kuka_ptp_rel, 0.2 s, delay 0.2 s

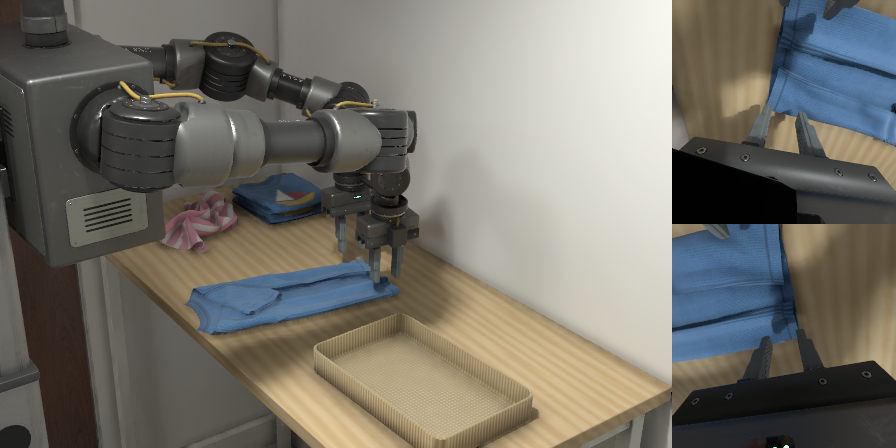R joints 81 6 -101 57 -73 0 60, 609 -96 46, 1 5 -100, 99 -14 0, 35. L joints 85 -9 -118 42 -65 19 48, 622 28 55, -1 -5 -100, -99 14 0, 34. Torso joints 793. Base. Camera -408 -1358 867, 53 74 -41, 81 -58 0

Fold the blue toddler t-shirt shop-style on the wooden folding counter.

R: PTP_REL {A1 0.01, A2 -0.11, A3 -0.02, A4 -0.09, A5 -0.03, A6 0.00, A7 0.03}
L: PTP_REL {A1 -0.22, A2 -0.29, A3 -0.38, A4 -0.79, A5 0.16, A6 0.43, A7 -0.28}
